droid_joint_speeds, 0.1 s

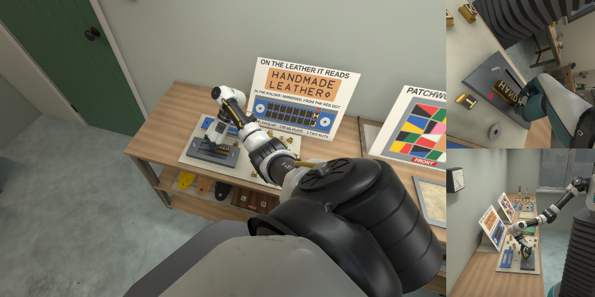R joints 29 24 62 59 -104 -138, 468 -328 49, 33 17 -93, -56 82 -5, 4, tips 15 34 124, 16 61 125, 7 45 63, -10 43 55, -22 42 51. Torso joints 447. Base. Head -38 55. Camera 48 -50 739, 45 -36 -82, -62 -78 0

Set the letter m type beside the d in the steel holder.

[0.41, -0.05, -0.78, -0.09, -0.10, -0.35, 1.00, 0.000, 0.000, 0.000, 0.000, 0.000, 0.000, 0.000, 0.000, 0.000, 0.000, 0.000, 0.000, 0.000, 0.000, 0.000, 0.000, 0.000, 0.000, 0.00, 0.00, 0.00]
